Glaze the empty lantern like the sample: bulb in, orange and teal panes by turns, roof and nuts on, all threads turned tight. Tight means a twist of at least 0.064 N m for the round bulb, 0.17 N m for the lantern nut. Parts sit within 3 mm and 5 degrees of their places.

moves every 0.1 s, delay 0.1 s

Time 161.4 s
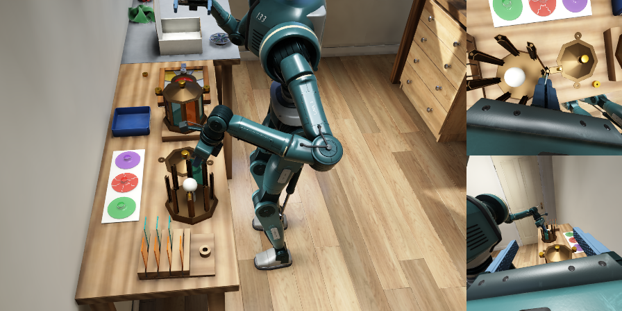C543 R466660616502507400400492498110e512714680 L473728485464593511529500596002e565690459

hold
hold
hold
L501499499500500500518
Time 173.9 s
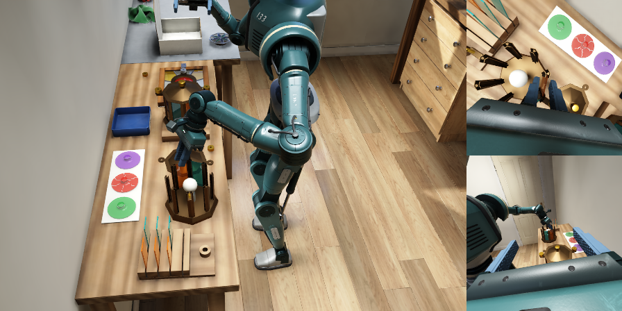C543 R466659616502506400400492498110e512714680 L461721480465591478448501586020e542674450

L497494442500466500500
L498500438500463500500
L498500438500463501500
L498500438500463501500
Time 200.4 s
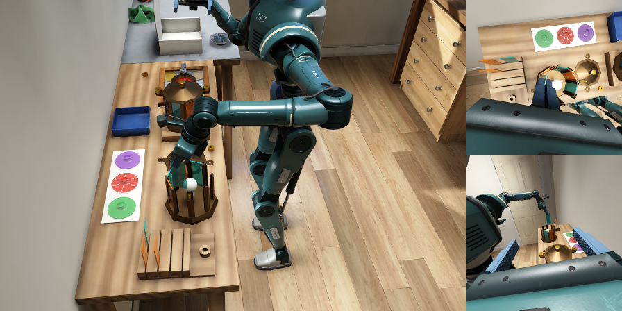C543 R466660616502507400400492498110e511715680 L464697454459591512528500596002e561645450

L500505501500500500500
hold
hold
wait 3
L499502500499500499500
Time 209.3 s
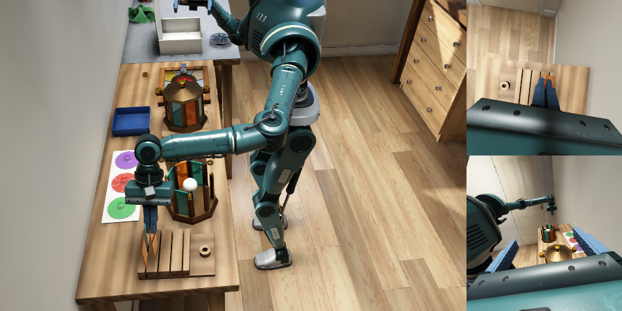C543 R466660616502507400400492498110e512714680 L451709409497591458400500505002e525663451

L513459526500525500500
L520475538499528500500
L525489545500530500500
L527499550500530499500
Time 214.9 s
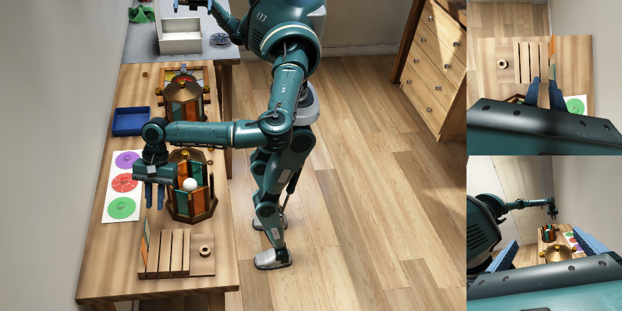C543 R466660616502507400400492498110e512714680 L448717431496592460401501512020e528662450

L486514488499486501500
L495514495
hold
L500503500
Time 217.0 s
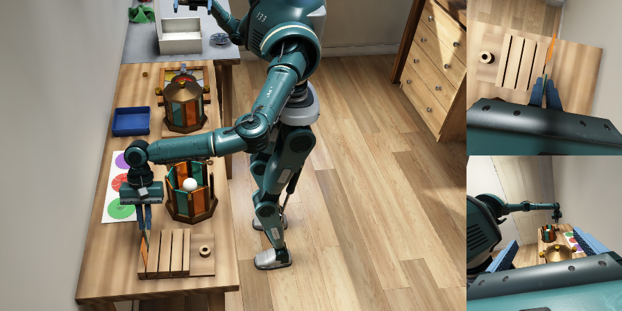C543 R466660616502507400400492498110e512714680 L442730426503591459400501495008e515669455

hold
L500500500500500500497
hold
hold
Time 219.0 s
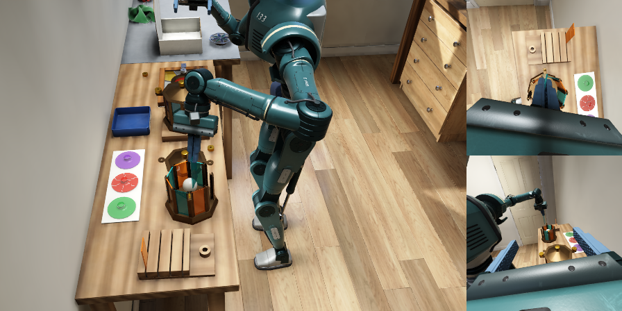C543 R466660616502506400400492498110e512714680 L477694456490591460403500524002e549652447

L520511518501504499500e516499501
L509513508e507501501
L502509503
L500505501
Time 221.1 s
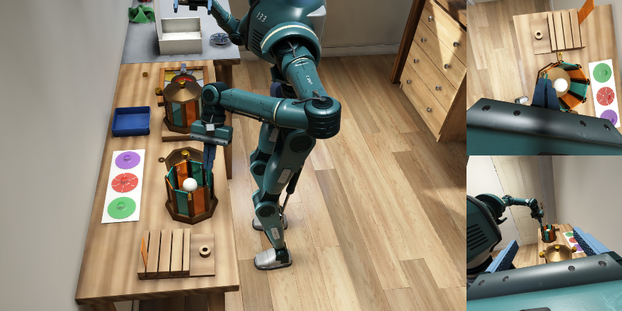C543 R466660616502507400400492498110e512714680 L484712463489591460404501529002e556651448

L501534500501500500500
L501529500
L501521500
L501514500
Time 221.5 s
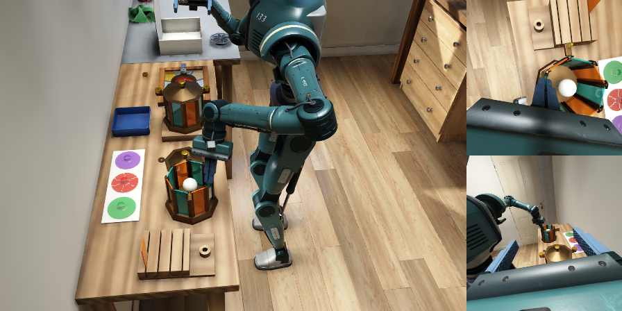C543 R466660616502507400400492498110e512714680 L484725463488591461404500529002e553652448

L501508500
L501505500
L501503500
hold
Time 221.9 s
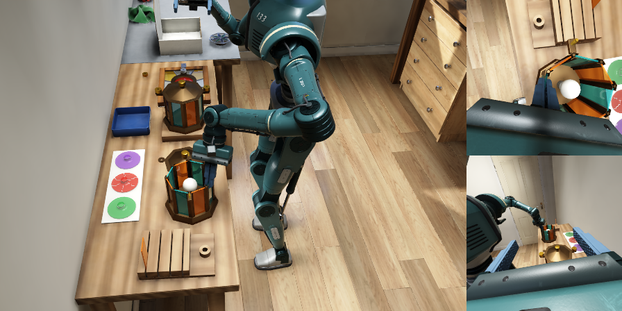C543 R466660616502507400400492498110e512714680 L484728463488591461404500529002e551653448

hold
L501501500500500499518
hold
L500501500
hold
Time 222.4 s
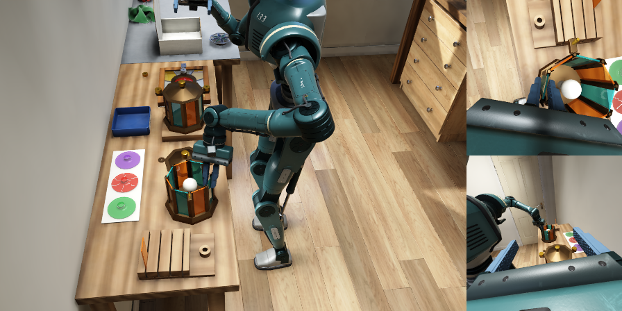C543 R466660616502507400400492498110e512714680 L485729463489591461404501529019e551653447

hold
hold
hold
L500489500
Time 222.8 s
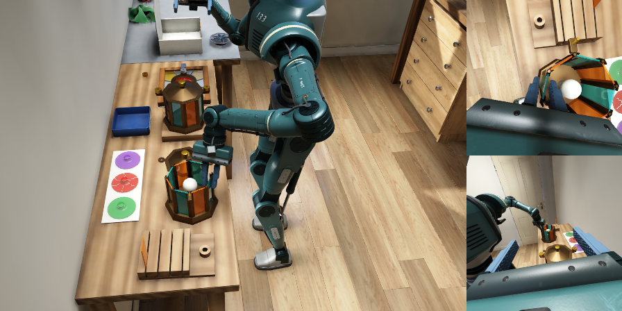C543 R466660616502507400400492498110e512714680 L485729463489591461404501529020e551653447

L499478498
L493470491500498501500
L486470482500496501500
L477481470500494500500
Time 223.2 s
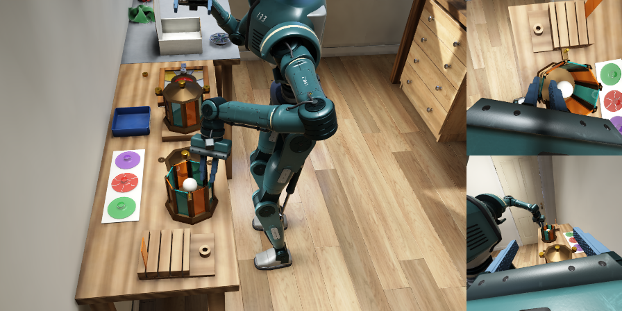C543 R466659616502506400400492498110e512714680 L483719461489591461404500527020e553652448

L470493461500493500500
L467500457499493500500
L467500458499493500500
L467500458499492501500
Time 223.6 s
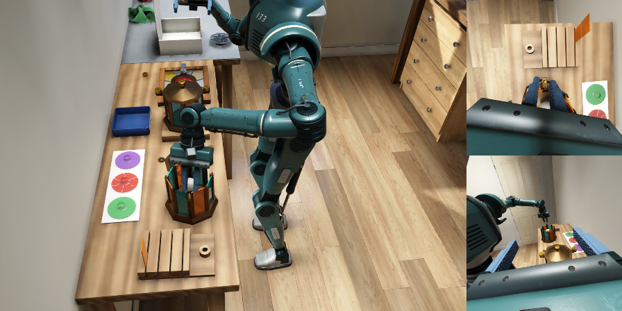C543 R466660616502507400400492498110e512714680 L471716445494591460402501517020e547654447

L467500457500492501500
L467501457500492501500
L467501457499492501500e465509505
L467501458499493501500
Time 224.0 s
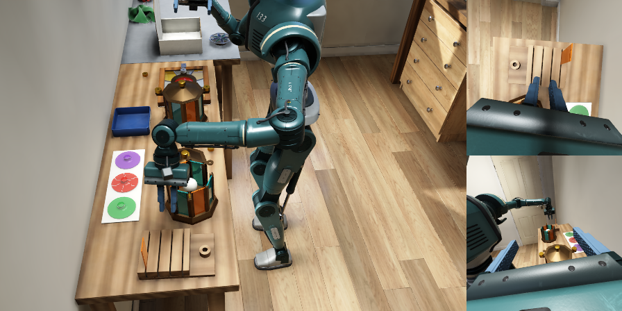C543 R466659616502507400400492498110e512714680 L459716430498592460400500507020e535659448

L468501459499493500500
L474507466499494500500
L480512474498495500500
L489515485
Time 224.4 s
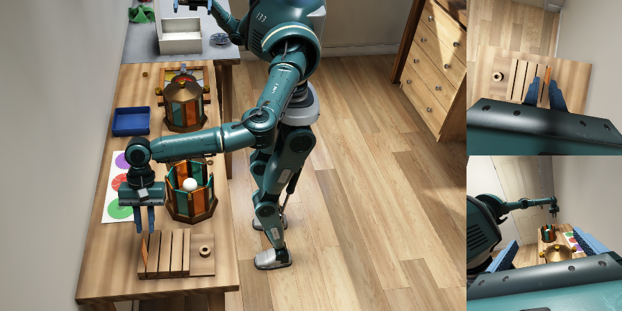C543 R466660616502507400400492498110e512714680 L446717414502592460400501497020e519663453

L496514494499499501500
L499509498
hold
hold
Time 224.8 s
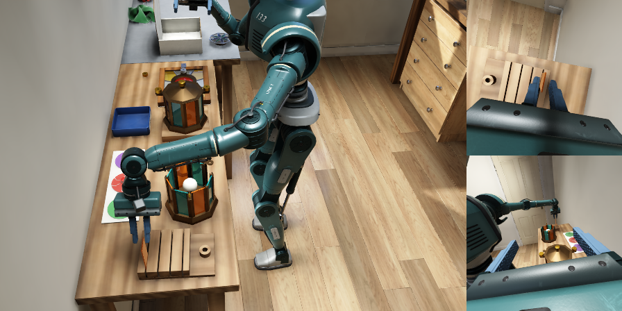C543 R466659616502507400400492498110e512714680 L444722410502591459400500494020e514665455

hold
hold
L500508499
L500516498
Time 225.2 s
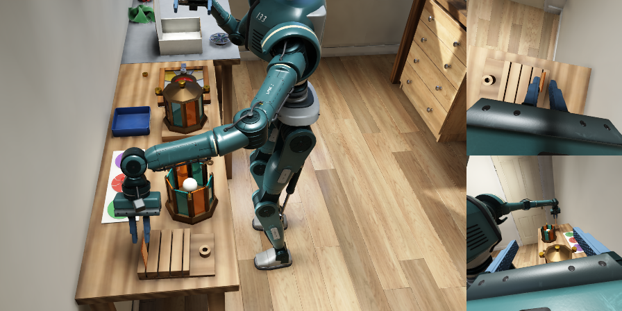C543 R466660616502507400400492498110e512714680 L443722410502591459400500494020e514665455

L500519498
L500515497
L501508498
L500503500
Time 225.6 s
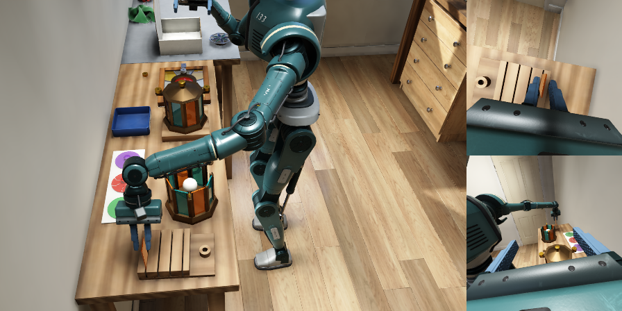C543 R466660616502507400400492498110e512714680 L443729408502591459400500494020e512667456

hold
L500500500500500500496
hold
L500500500500500500496
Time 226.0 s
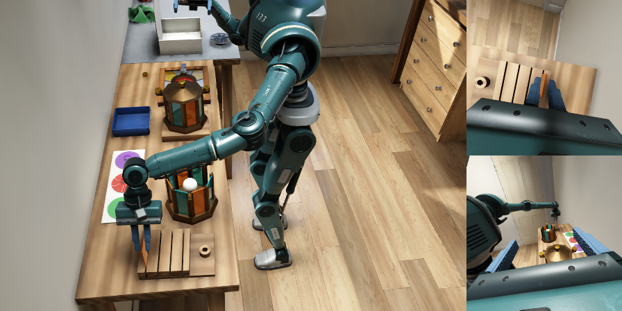C543 R466660616502507400400492498110e512714680 L443730409502591459400500494016e512668456

hold
L500500500500500500497
hold
L500500500500500500497
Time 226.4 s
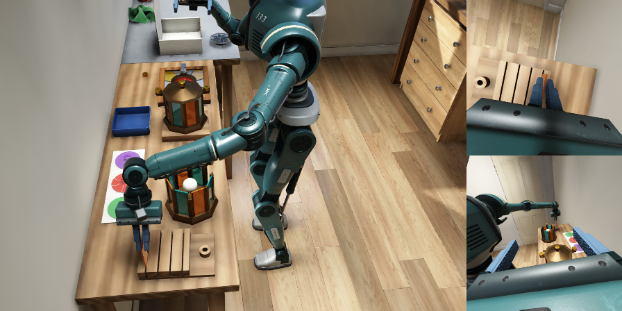C543 R466660616502507400400492498110e512714680 L443730409502591459400500494008e512668456

hold
L500500500500500500497
hold
hold
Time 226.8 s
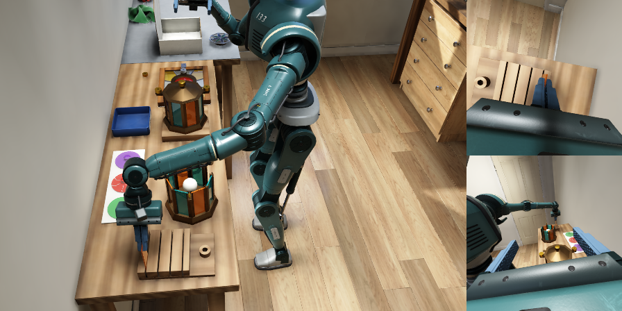C543 R466660616502507400400492498110e512714680 L443730409502591459400500494002e512668456

L499488500500500500506
L499475500
L499461500500504500500
L499454500500508501500
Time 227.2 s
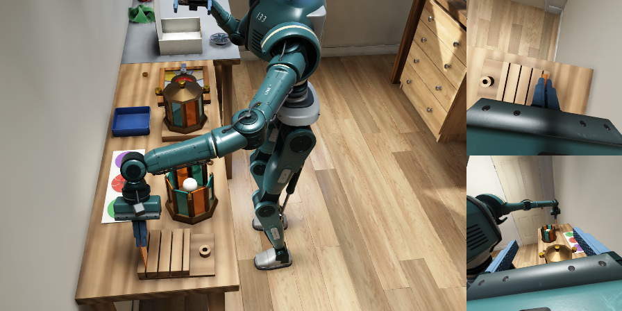C543 R466660616502507400400492498110e512714680 L443723409503591459400501495002e513666456

L500447501499512501500
L502445504499515500500
L505454512500522500500
L509467520500529500500
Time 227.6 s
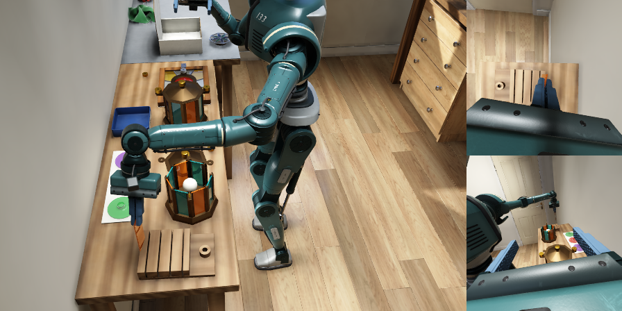C543 R466660616502507400400492498110e512714680 L444701410494591459401500514002e518659452

L513481527499535500500
L516490532500538500500
L518496536500540500500
L519499538500540500500
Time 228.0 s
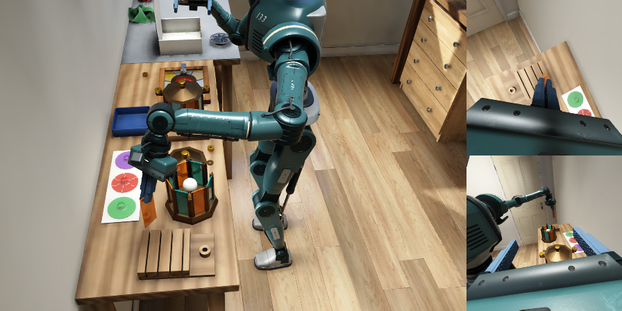C543 R466660616502506400400492498110e512714680 L449694422475591467420500561002e535656448

L521501540500540500500
L521501540500541500500
L522501540500541500500
L522500540501540499500e530496504
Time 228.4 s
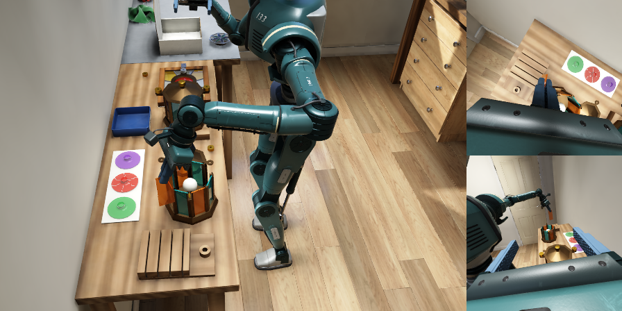C543 R466659616502506400400492498110e512714680 L458694438461591485467501595002e553652448

L522500540501540499500e524501504
L523501540500540500500
L524501540500541500500
L525501540500541500500
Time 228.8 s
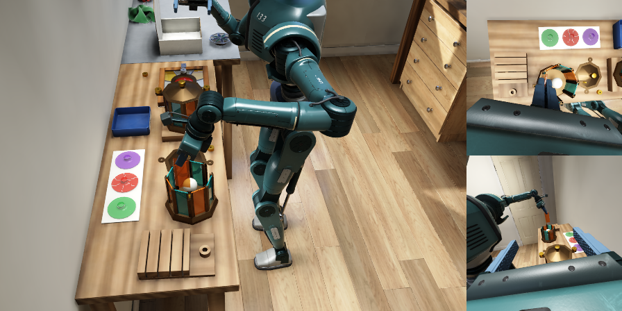C543 R466660616502507400400492498110e512714680 L468694454460591509525501597002e564651450

L525501539501540499500
L525501538500539499500
L523503534500537500500
L519506529500533500500
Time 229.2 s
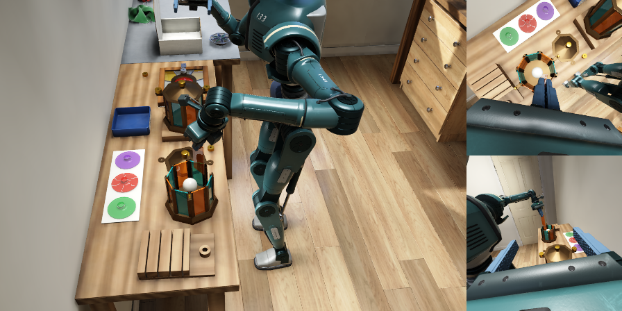C543 R466660616502507400400492498110e512714680 L478694470472591530574501568002e569650451

L512510518501520500500
L506512508501508500500
L502509502
L500504501
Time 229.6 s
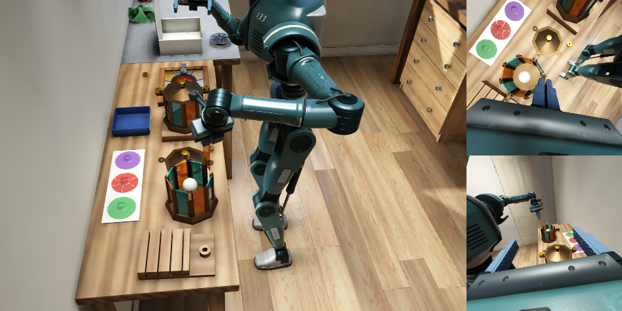C543 R466660616502507400400492498110e512714680 L483698477480591537588500547002e569650451

hold
hold
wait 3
L501502501499500499500
L502505501
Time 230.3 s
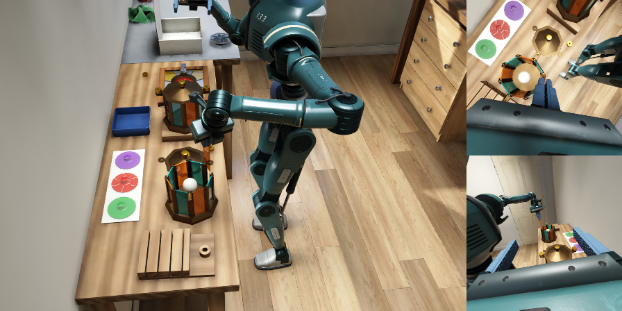C543 R466660616502507400400492498110e512714680 L483699477480591537588500547002e569650451

L501506501499501499500
L500507500
L500510500e499504499
L500514500
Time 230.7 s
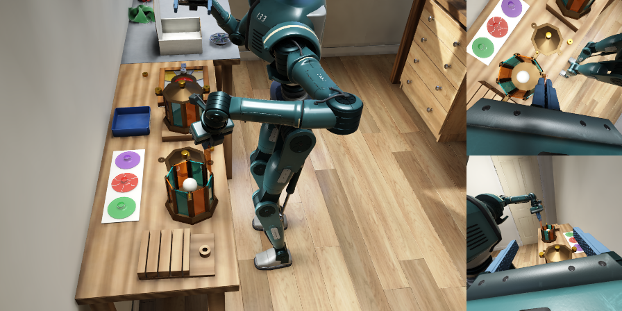C543 R466660616502507400400492498110e512714680 L483702477482592536588500547002e568650451

L500521500
L501530500
L500535499
L500537499
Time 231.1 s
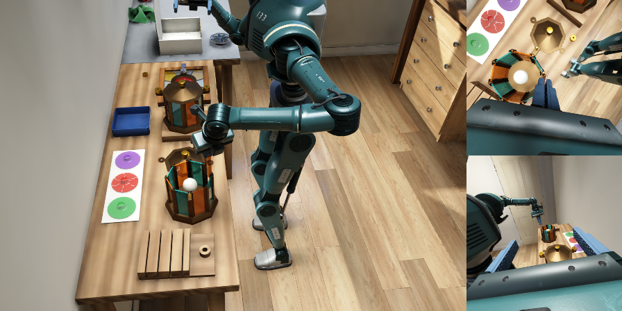C543 R466660616502507400400492498110e512714680 L483712478482592536589500546002e568650451

L501534499500499500500
L501529500
L500521499
L500514499
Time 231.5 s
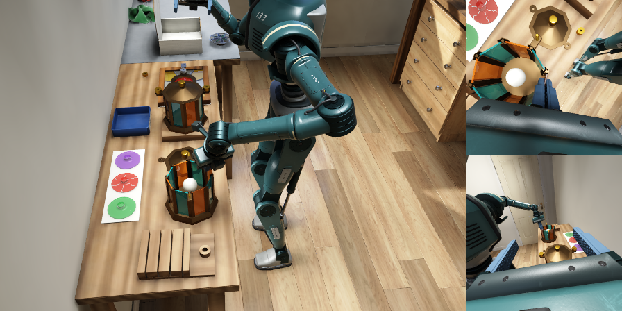C543 R466660616502507400400492498110e512714680 L483726478481592536588500547002e565650450

L500508499
L501505499
L501503499
hold
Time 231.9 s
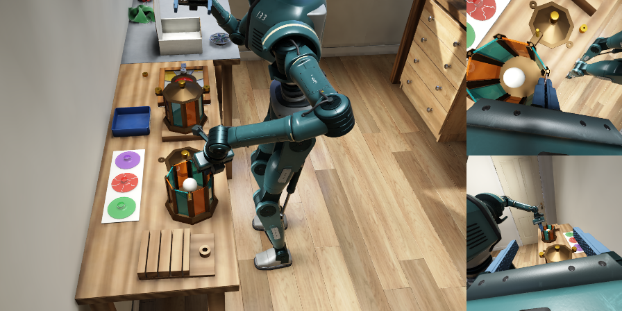C543 R466659616502506400400492498110e512714680 L483728477481592535588500547002e563650449

hold
L501503499500500500518
hold
L500501500500500500500
hold
